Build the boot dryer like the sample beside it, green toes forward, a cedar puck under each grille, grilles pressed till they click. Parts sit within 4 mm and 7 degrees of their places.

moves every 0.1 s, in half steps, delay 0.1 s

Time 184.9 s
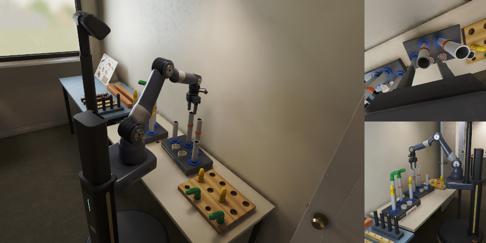C530 R531685611501600500552500415059e482595551

R516508397
R515524396500498500500
R513534400500498500500
R515538398500498500500
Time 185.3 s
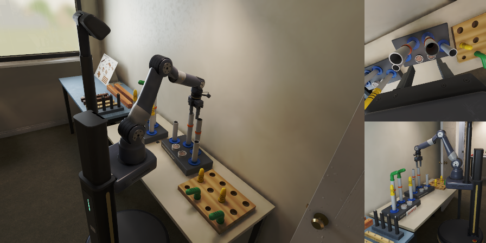C530 R535686591500600500553500415059e480589539

R516538400500498500500
R516536400498498499500
R518538404498498499500
R522538402500498500500
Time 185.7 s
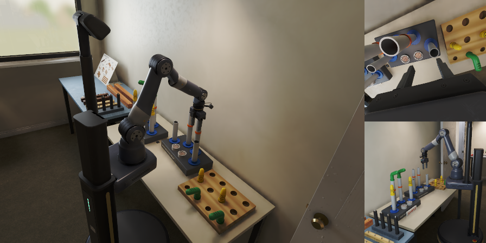C530 R538695569500600500555500416059e481587531

R526538403499498502500
R532538406
R537540410500498500500
R538540411500496500500
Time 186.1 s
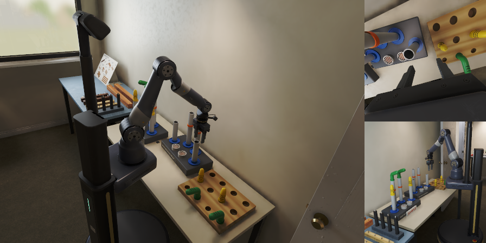C530 R544704548500600500556500417059e487588525

R545538412
R550538416498498499500
R553540416
R553538419498498499500
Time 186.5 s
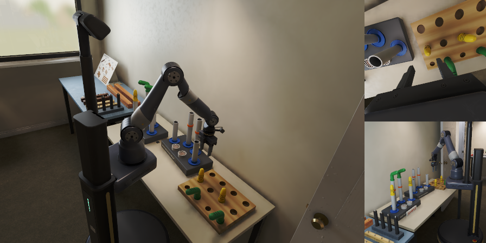C530 R554713528500600500558501418059e497593518

R556538419
R557538420500498500500
R556540419500498500500
R554542420498498499500
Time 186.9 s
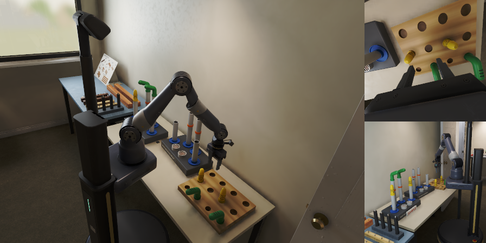C530 R566721510499600500559501419059e509601510

R549540429500498497500
R541540438
R530540454500498500500
R521536470
